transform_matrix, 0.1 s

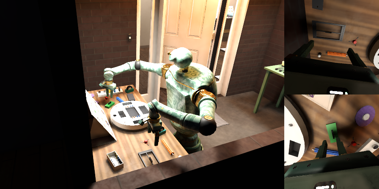R 521 -453 106, 0 0 -100, 65 -76 0, 30. L 439 251 184, 1 1 -100, -10 -100 -1, 110. Base. Camera 889 1138 1022, -34 -81 -49, -93 37 3
right matrix: 0.761 0.648 0.005 0.521 0.648 -0.761 0.003 -0.453 0.006 0.001 -1.000 0.106; gripper: 0.030
left matrix: 0.995 -0.097 0.009 0.439 -0.097 -0.995 0.005 0.251 0.008 -0.006 -1.000 0.184; gripper: 0.110
base: 0.000 0.000 0.000

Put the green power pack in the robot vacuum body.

right matrix: 0.761 0.648 0.010 0.526 0.649 -0.761 -0.003 -0.458 0.006 0.009 -1.000 0.080
left matrix: 0.995 -0.097 0.009 0.438 -0.097 -0.995 0.005 0.251 0.008 -0.006 -1.000 0.184
